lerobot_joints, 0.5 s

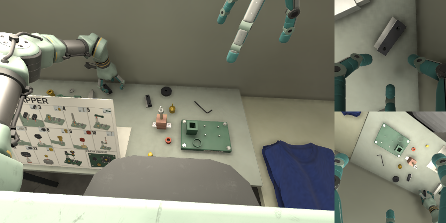R joints 117 33 -81 101 -115 138 112, 428 -147 459, 0 0 -100, 0 100 0, 142, tips 0 -82 147, 71 41 147, -71 41 147. L joints 87 29 -123 55 -93 67 26, 639 310 53, 9 3 -100, 94 34 9, 67, tips 0 41 147, 36 -21 147, -36 -21 147. Torso joints 484. Base. Head 3 56. Camera 98 4 647, 55 3 -83, 5 -100 0
{"right_j1.pos": 116.8, "right_j2.pos": 33.1, "right_j3.pos": -80.6, "right_j4.pos": 101.2, "right_j5.pos": -114.7, "right_j6.pos": 137.9, "right_j7.pos": 112.0, "right_grip.pos": 100, "right_thumb_x.pos": 0.0, "right_thumb_y.pos": -81.8, "right_thumb_z.pos": 146.7, "right_index_x.pos": 70.7, "right_index_y.pos": 40.8, "right_index_z.pos": 146.7, "right_middle_x.pos": -70.7, "right_middle_y.pos": 40.8, "right_middle_z.pos": 146.7, "left_j1.pos": 87.2, "left_j2.pos": 28.5, "left_j3.pos": -122.8, "left_j4.pos": 54.8, "left_j5.pos": -93.5, "left_j6.pos": 66.8, "left_j7.pos": 26.0, "left_grip.pos": 47, "left_thumb_x.pos": 0.0, "left_thumb_y.pos": 41.3, "left_thumb_z.pos": 146.8, "left_index_x.pos": 36.5, "left_index_y.pos": -21.2, "left_index_z.pos": 146.9, "left_middle_x.pos": -36.1, "left_middle_y.pos": -20.8, "left_middle_z.pos": 146.8, "t1.pos": 484.0, "forward.pos": 0.0, "left.pos": 0.0, "turn_left.pos": 0.0, "pan.pos": 3.0, "tilt.pos": 56.1}

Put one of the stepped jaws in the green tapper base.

{"right_j1.pos": 116.8, "right_j2.pos": 33.1, "right_j3.pos": -80.6, "right_j4.pos": 101.2, "right_j5.pos": -114.7, "right_j6.pos": 137.9, "right_j7.pos": 112.0, "right_grip.pos": 100, "right_thumb_x.pos": 0.0, "right_thumb_y.pos": -81.8, "right_thumb_z.pos": 146.7, "right_index_x.pos": 70.7, "right_index_y.pos": 40.8, "right_index_z.pos": 146.8, "right_middle_x.pos": -70.7, "right_middle_y.pos": 40.8, "right_middle_z.pos": 146.8, "left_j1.pos": 87.0, "left_j2.pos": 28.1, "left_j3.pos": -122.9, "left_j4.pos": 52.4, "left_j5.pos": -93.6, "left_j6.pos": 68.9, "left_j7.pos": 45.5, "left_grip.pos": 21, "left_thumb_x.pos": 0.0, "left_thumb_y.pos": 20.9, "left_thumb_z.pos": 142.7, "left_index_x.pos": 12.5, "left_index_y.pos": -7.6, "left_index_z.pos": 140.7, "left_middle_x.pos": -12.2, "left_middle_y.pos": -7.2, "left_middle_z.pos": 140.6, "t1.pos": 484.0, "forward.pos": 0.0, "left.pos": 0.0, "turn_left.pos": 0.0, "pan.pos": 3.0, "tilt.pos": 56.0}
